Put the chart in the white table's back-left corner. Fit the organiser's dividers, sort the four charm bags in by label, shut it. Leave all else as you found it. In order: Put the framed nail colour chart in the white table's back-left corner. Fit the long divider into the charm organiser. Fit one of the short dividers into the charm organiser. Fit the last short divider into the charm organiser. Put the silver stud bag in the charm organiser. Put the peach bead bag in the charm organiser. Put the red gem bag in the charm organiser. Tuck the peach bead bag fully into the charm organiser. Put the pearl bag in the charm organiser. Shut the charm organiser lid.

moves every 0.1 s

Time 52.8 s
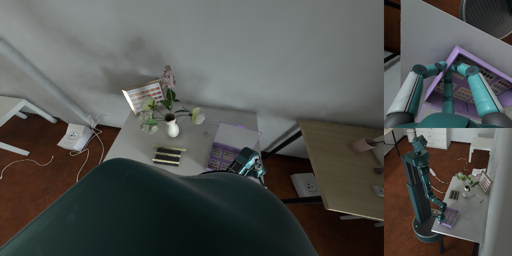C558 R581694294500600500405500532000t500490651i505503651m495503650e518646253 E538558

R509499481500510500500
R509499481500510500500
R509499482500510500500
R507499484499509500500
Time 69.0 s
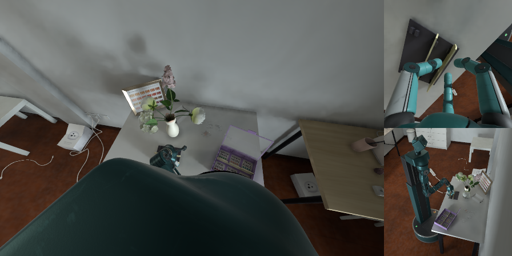C558 R470690309500600500488500401030t500477652i520511652m479512653e509648243 E538558

R501516500
R500509500
R500503500
hold
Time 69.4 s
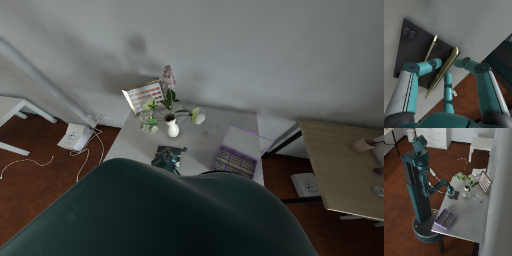C558 R470694309500600500488500401030t500477652i520511652m479512653e510648242 E538558

hold
Rt500505500i496498500m505497500
hold
Rt500505500i496498500m505497500
Rt500505500i496498500m505497499
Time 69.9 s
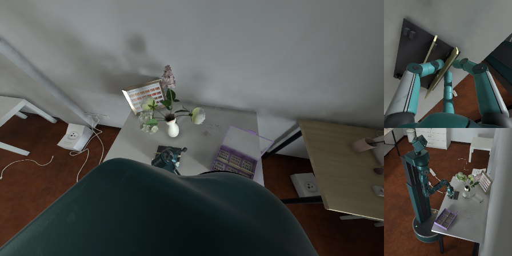C558 R470694309500600500488500401020t500482652i516509652m484509653e510648242 E538558

Rt500505500i496498500m505497500
Rt500505500i496498500m505497500
Rt500505500i496498500m504497500
Rt500505500i496498500m505497500
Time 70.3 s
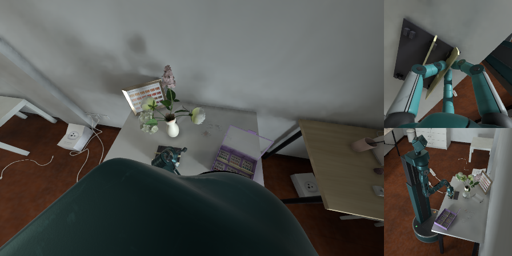C558 R470694309500600500488500401009t500488653i512507652m490506653e510648242 E538558

Rt500505500i496498500m505497500
Rt500500499i496497500m501500500
Rt500499499i495497500m500500499
Ri495497499
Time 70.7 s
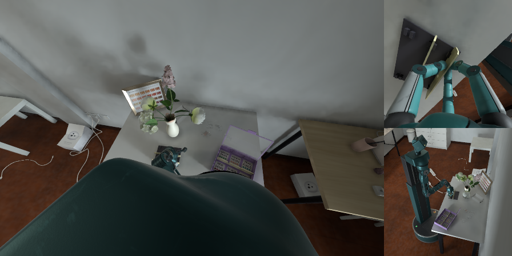C558 R470694309500600500488500401006t500487653i508505653m491505653e510648242 E538558

Rt500502499i498499498m503498498
Rt500513494i487492491m516491491
Rt500523487i475486480m527484480
Rt500529481i468482471m532481471
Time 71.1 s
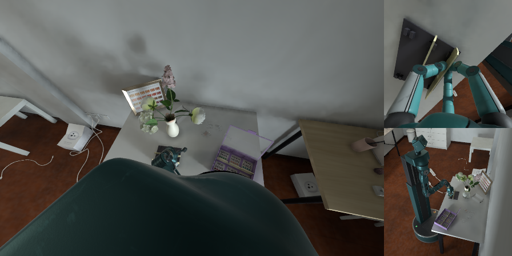C558 R470694309500600500488500401000t500489652i506503651m494503651e510647242 E538558

Rm531482472
Rt500527482
hold
hold
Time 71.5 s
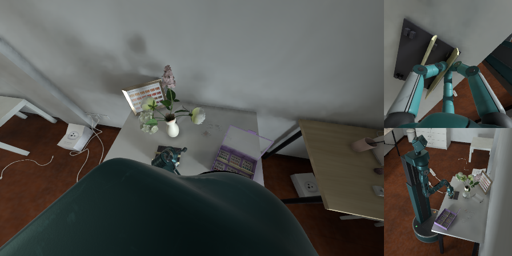C558 R470694309500600500488500401000t500490652i505503651m495503651e510648242 E538558

hold
R500492500
R501483500
R502473500500501500500
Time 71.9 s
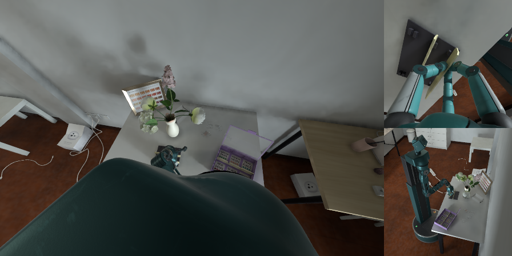C558 R470690309500600500488500401000t500490652i505503651m495503651e510648243 E538558

R507468500499504500500
R525475499498514501500
R544487498496524502500
R555495496495530502500
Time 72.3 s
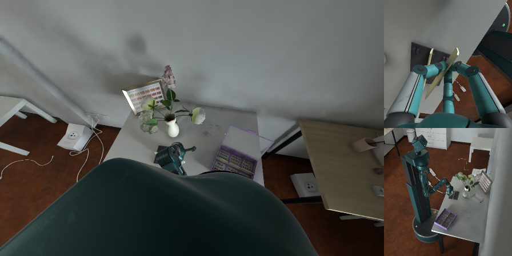C558 R483681309497600497465496406000t500490652i505503651m495503651e510647242 E538558

R557496496496532501500
R558497495496532499500
R558497494495532498500
R557497492494532498500
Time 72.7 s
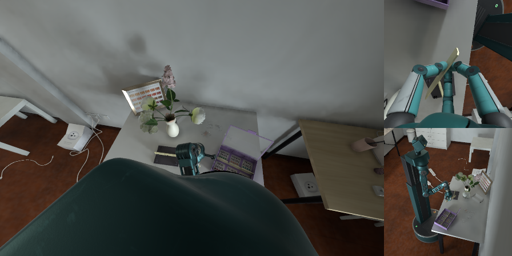C558 R506679307494600492427491432000t500490652i505503651m495503651e510647240 E538558

R557496492495532498500
R557496491495531498500
R558496489495531498500
R557497488496531497500
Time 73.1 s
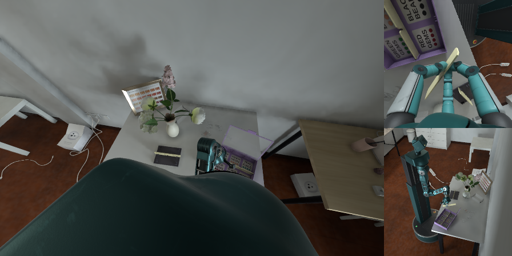C558 R530678302491599489405488472000t500490652i505503651m495503651e509648245 E538558

R557498487497531497500
R557500486498531496500
R556503484499531495500
R553506484502530493500
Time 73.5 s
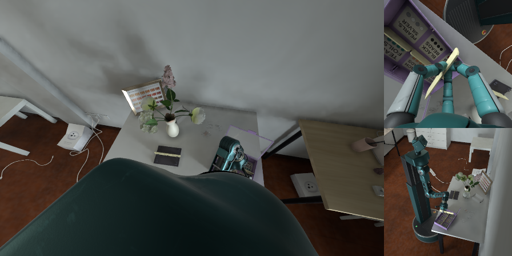C558 R553678297490599491402492516000t500490652i505503651m495503651e512647251 E538558

R548508486505527492500
R538508489505521492500
R527506493504515493500
R515503497502508495500
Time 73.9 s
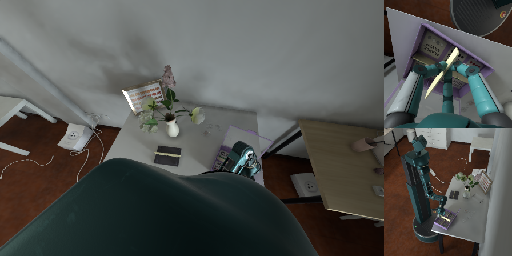C558 R567681293498600500409498542000t500490652i505503651m495503651e515647252 E538558

R505501500
hold
hold
R500504500501500499500
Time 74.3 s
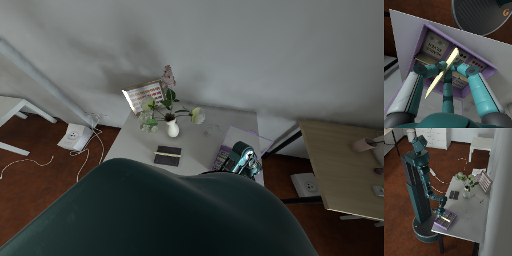C558 R568681293500600500410500543000t500490652i505503651m495503651e515647252 E538558

R500508500502500498500
R500509500
R500508500
R500508501
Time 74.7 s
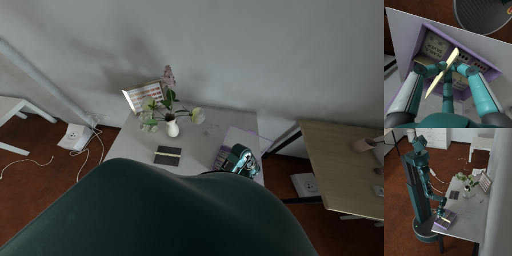C558 R568685293501600502410500543000t500490652i505503651m495503651e514647250 E538558

R500508500
R500509500
R500510500
R500512500
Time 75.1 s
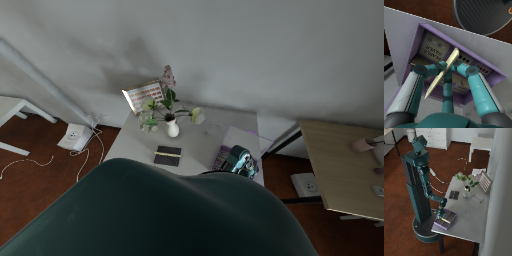C558 R568689293501600502410500543000t500490652i505503651m495503651e513647249 E538558

R500512500
R500512500
R500510500
R500509500
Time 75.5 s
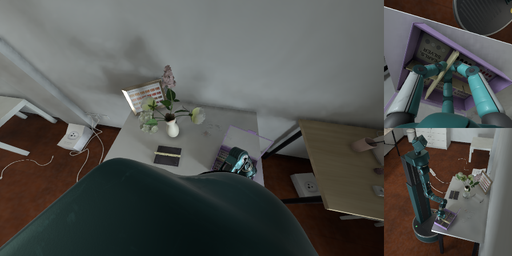C558 R568694293501600502410500543000t500490652i505503651m495503651e512647248 E538558

R500507500
hold
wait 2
Rt500514492i483490488m517490488
Rt500499500i499500500m501500500
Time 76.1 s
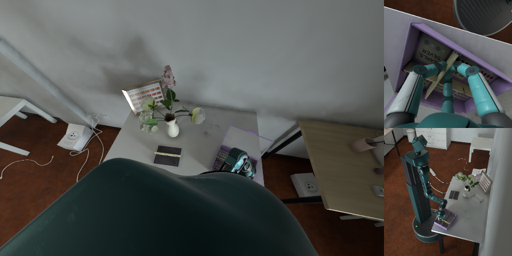C558 R568695293501600502410500543000t500490652i506503651m495503651e512647248 E538558

Ri501500500m499500500
Rt500499500i501501500m499501500
R500501500t500499499i501501499m499501499
Rt500498499i502501499m498501499
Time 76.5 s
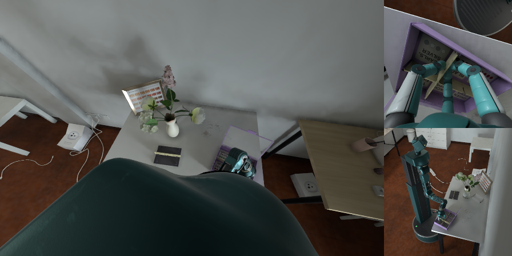C558 R568695293501600502410500543004t500487652i508504652m492504652e512647248 E538558

Rt500495500i507504500m494503500
Rt500494500i508505501m492504501
Rt500497500i506503501m494503501
Rt500501500
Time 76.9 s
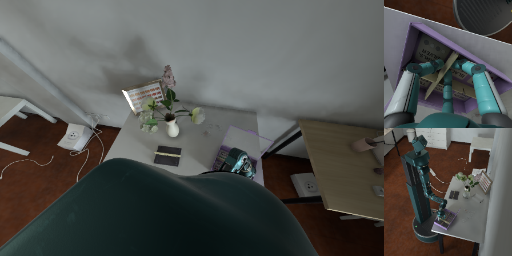C558 R568695293501600502410500543018t500481652i515508652m486508652e512647248 E538558

hold
hold
hold
R500488500t500496500i503502500m497502500
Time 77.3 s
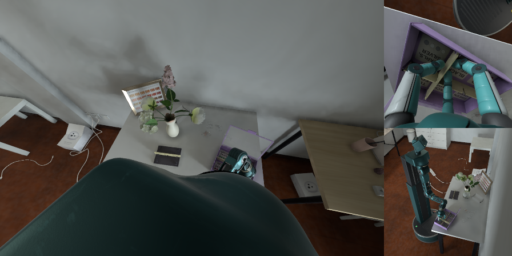C558 R568695293501600502410500543018t500483652i515509652m485509652e512647248 E538558

R497475501500498500500t500494500i505503500m495503500
R484470507500491501500
R468472513499482503500
R454480518499474504500t500499500
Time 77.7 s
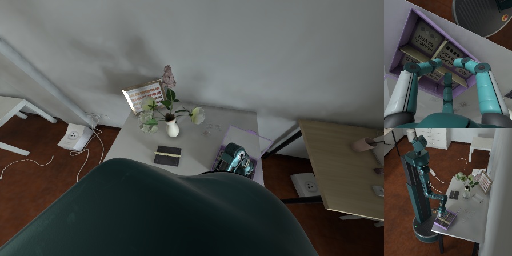C558 R559683297499600501404499526029t500477652i520511652m481511652e511647248 E538558

R447488520500469505500
R443496520501467506500
R443499520502466506500
R442501519502466506500
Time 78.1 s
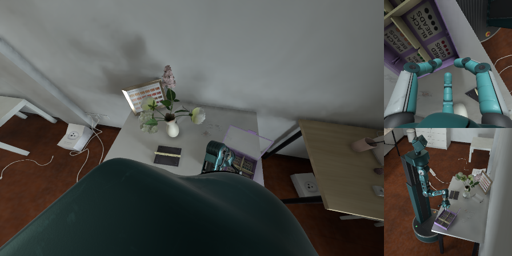C558 R535681305492600500402492479029t500477652i520512652m480511652e509648243 E538558

R442501519503466506500
R441502518503466506500
R441502518504467505500
R440502517505467505500
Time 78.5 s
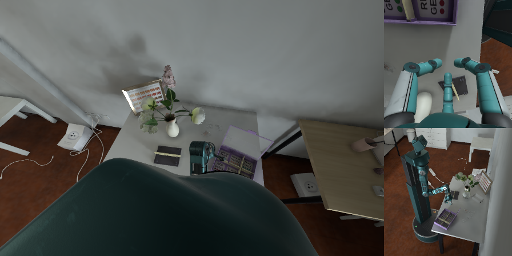C558 R511681312486599498424488436029t500477652i520512652m480511652e509647241 E538558

R440501516506467505500
R440501515507468505500
R440501515507469504500
R442501513507470503500
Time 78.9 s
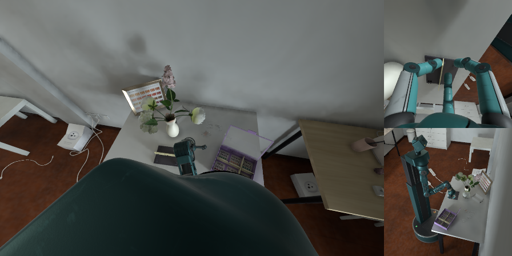C558 R486682318482598500461493408029t500477652i520512652m480511652e509648243 E538558

R446500512508473503500
R457500509507479503500
R469500507505485502500
R484500504503492501500
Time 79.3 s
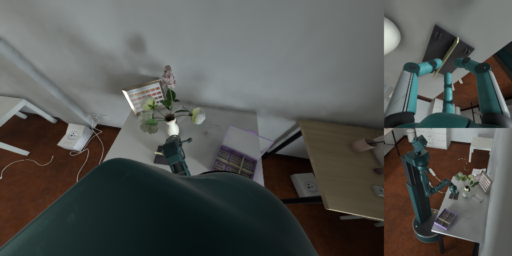C558 R470681321480598502488500401029t500477652i520512652m480511652e508647247 E538558

R494500501501497501500
hold
hold
R501510499
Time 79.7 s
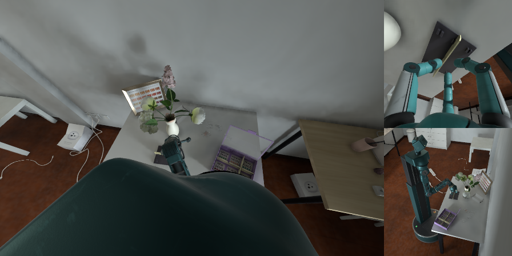C558 R469682321479598503489500401029t500477652i520512652m480511652e507647247 E538558

R501520498
R502524498
R501521500
R501519500
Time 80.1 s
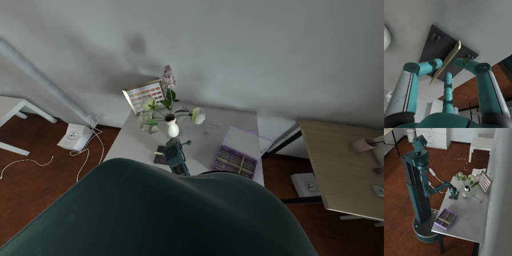C558 R469691321479598502489500401029t500477652i520512652m480511652e509648244 E538558

R500516500
R500509500
R500503500
hold
hold
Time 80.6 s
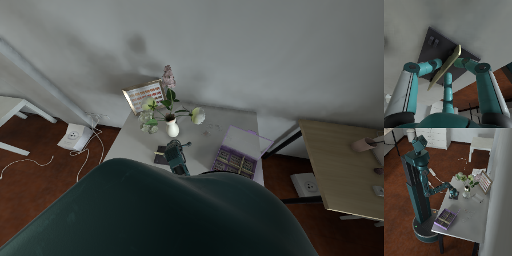C558 R470694320480598502489500401029t500477652i520512652m480511652e509648243 E538558

Rt500502500i498499500m502499500
Rt500504500i496498500m503498500
Rt500504500
Rt500504500i496498500m504498500
Rt500504500i496498500m504498500
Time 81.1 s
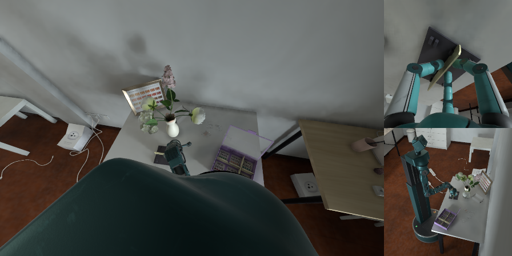C558 R470694320479598503489500401020t500482652i516509652m484509652e509648243 E538558

Rt500504500i496498500
Rt500504500i496498500m504498500
Rt500504500i496498500m504498500
Rt500504500i496498500m504498500
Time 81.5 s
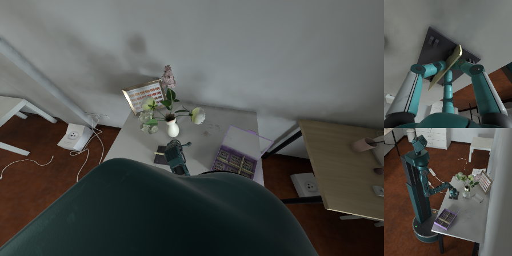C558 R470694320479598503489500401010t500487652i512507652m488507652e509648243 E538558

Rt500504500i496498500m504498500
Rt500504500i496498500m504498500
Rt500499500i499500500m504497500
Rm505497500
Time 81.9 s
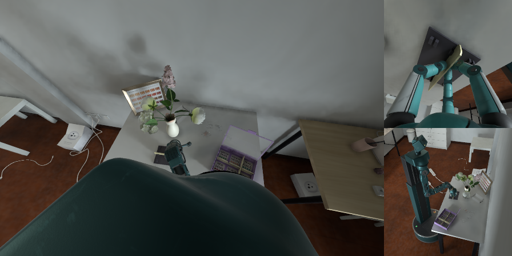C558 R470694321479598503489500401006t500488653i510506653m491505653e509648243 E538558

Rm506497499
Rt500508497i492495496m508496495
Rt500519490i479488486m519489485
Rt500528483i469482474m528484474
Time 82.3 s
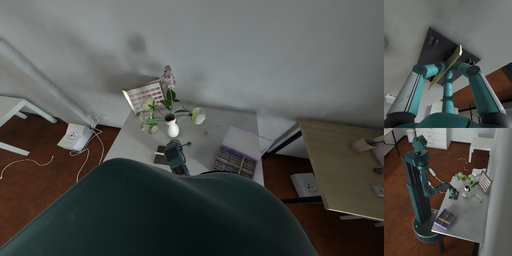C558 R470694320479598503489500401000t500489652i506504651m494503652e509648243 E538558

Rt500528481i469482471m530482471
Rm530483472
Ri470483473
Rt500527482
Rm530483472
hold
R500498500
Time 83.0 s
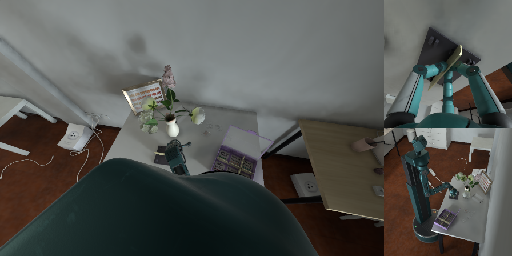C558 R470694320479598503489500401000t500490652i506503651m495503651e509648243 E538558

R500491500
R501482500500501500500
R505472499499504500500
R512468498498508500500
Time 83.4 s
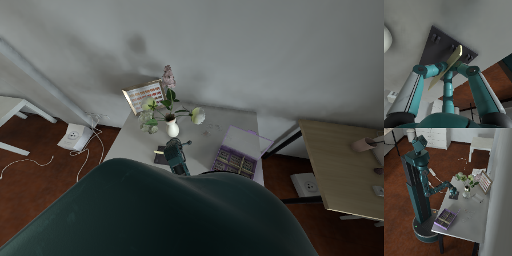C558 R470688320479598503486500401000t500490652i506503651m495503651e509648244 E538558

R531477494497519501500
R550489491495531502500
R560496487494538502500
R561497487495540501500
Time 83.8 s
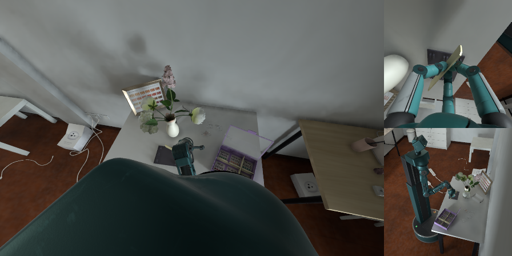C558 R488681317478597505450493414000t500490652i506503651m495503651e510647240 E538558

R560498486496540500500
R560498485496540499500
R560497485497541498500
R560498484498541497500
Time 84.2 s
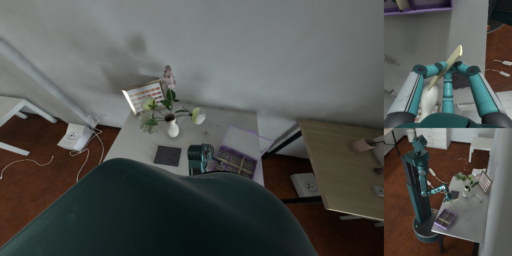C558 R513680312483598512411490455000t500490652i506503651m495503651e509647236 E538558

R560499483499542497500
R559500483500541496500
R556502485500540494500
R552505487500537493500
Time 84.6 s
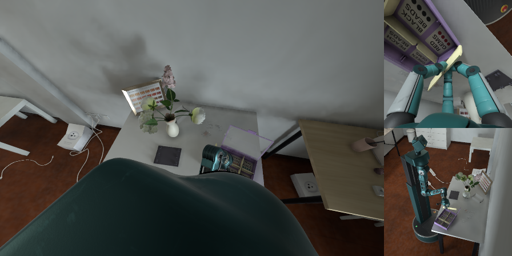C558 R538679306496598519401494512000t500490652i506503651m495503651e508647238 E538558

R541505490500529494500
R529504493500520495500
R516502497500511497500
R505501499500504498500
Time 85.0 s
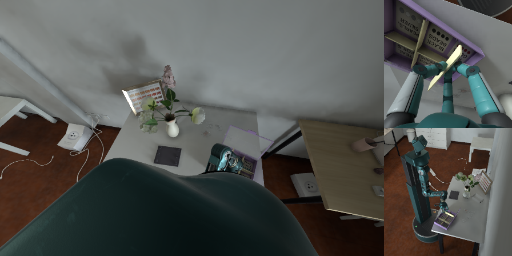C558 R551681303508598519409499542000t500490652i506503651m495503651e508647242 E538558

hold
hold
R501504501500500499500
R501508502
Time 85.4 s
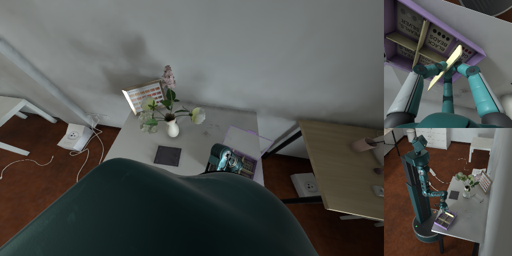C558 R551681303509598519410500543000t500490652i506503651m495503651e508647241 E538558

R501510502501499499500
R500509501
R500508500
R500507500
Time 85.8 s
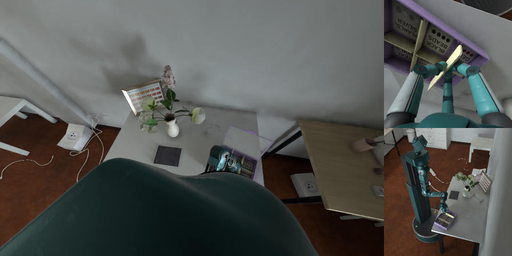C558 R551685303510598520409501542000t500490652i506503651m495503651e508647240 E538558

R500508500
R500510500
R500512500
R500513500
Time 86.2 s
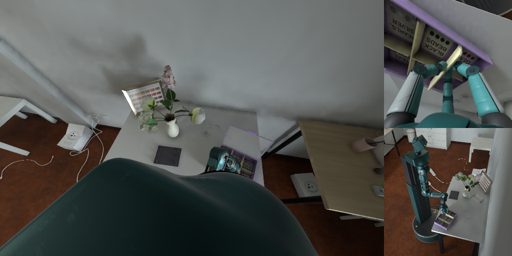C558 R551690303510598520409501542000t500490652i506503651m495503651e507647239 E538558

R500512500
R500511500
R500509500
R500507500
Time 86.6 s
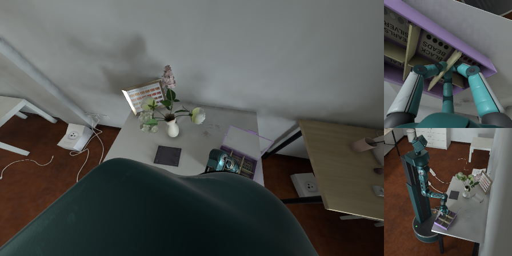C558 R551694303510598520409501542000t500490652i506503651m495503651e507647238 E538558

hold
R500501500
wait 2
Rt500514492i483490488m517490488
Rt500501500i499500500m501500500
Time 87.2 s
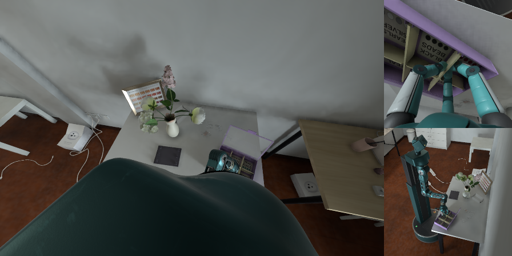C558 R551695303510598520409501542000t500490652i506503651m495503651e507647238 E538558

Rt500499500i501500500m499500500
Rt500499500i501501500m499501500
Rt500499499i501501499m499501499
Rt500498499i502501499m498501499
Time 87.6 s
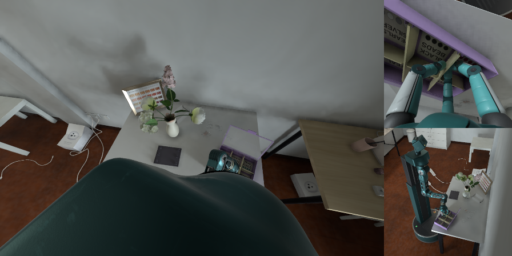C558 R551695303510598520409501542004t500487653i508505651m493504652e507647238 E538558

Rt500495499i506504500m493504500
Rt500494500i508505501m491505501
R500500500t500497500i506503501m493504501
Rt500500501m497502501
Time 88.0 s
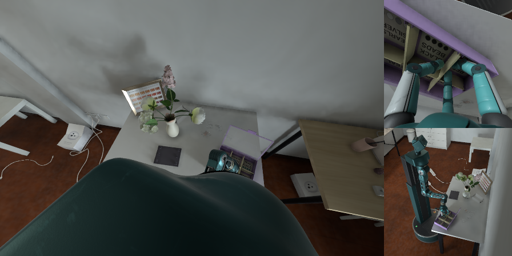C558 R551695303510598520409501542018t500481652i515508652m485509652e507647238 E538558

Ri500500501
hold
hold
hold
R500488500t500498500i503501500m498501500
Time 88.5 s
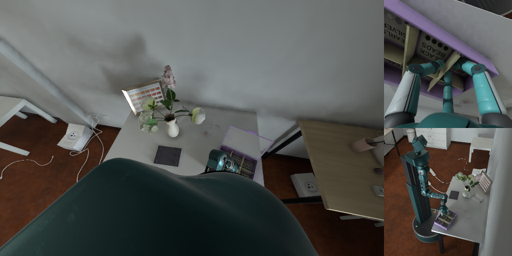C558 R551695303510598520409501542018t500482653i515509653m484509653e507647238 E538558

R500474502499499500500t500492500i507504500m493504500
R503461510498495500500t500491500i508505500m492504500
R506454518496490499500
R509450526495485498500
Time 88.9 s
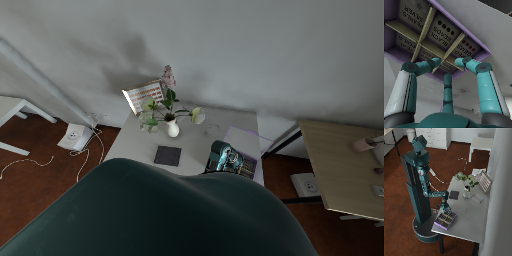C558 R553678308509598517406503533036t500474653i522513653m477513653e509648245 E538558

R509450531494482498500
R510450534493480498500
R510450534493479498500
R510450534493479498500
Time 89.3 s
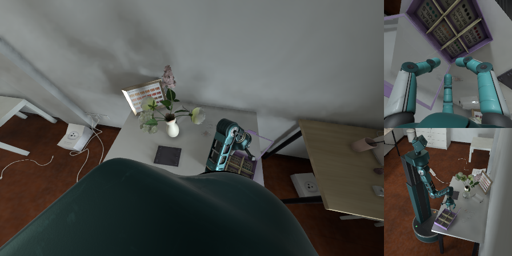C558 R557657322508599510400508504037t500473653i523513653m477513653e517644266 E538558

R510452535492478498500
R512456540491477497500
R514463544490476497500
R516477550488474497500
